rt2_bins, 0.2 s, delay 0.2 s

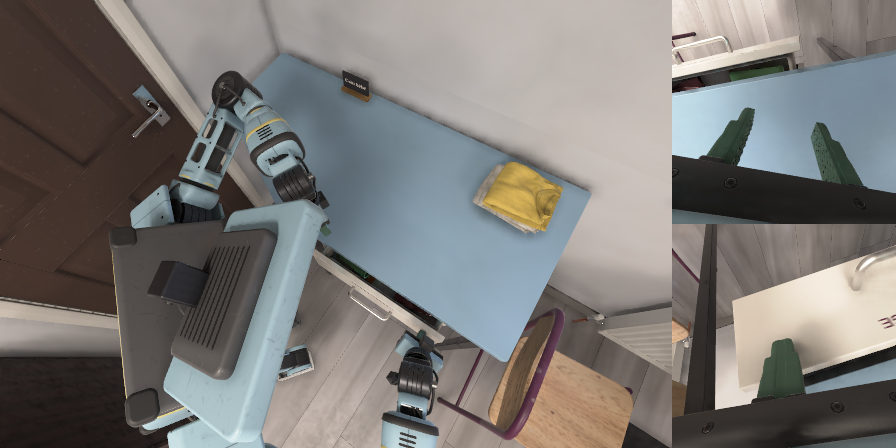R 536 -211 774, 40 38 -84, -53 84 12, 0. L 391 150 955, 12 -5 -99, -13 99 -7, 60. Base. Camera 385 -210 1746, 5 39 -92, 93 -36 -10

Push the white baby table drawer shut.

0 129 129 128 128 128 128 255 128 128 128 128 128 128 116 128 128 128
